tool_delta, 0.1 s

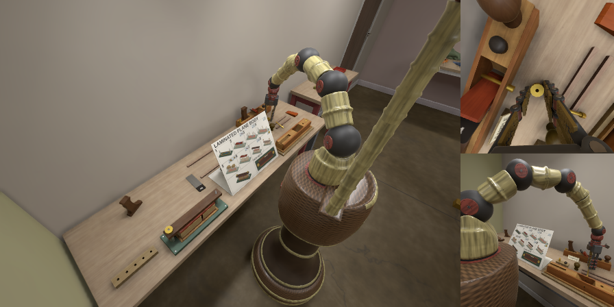R 308 888 1336, 0 100 1, 97 0 -23, 30. Base. Camera 914, 1 69 72, 100 -2 0

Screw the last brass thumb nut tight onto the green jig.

R501501495500500500492 B500500500
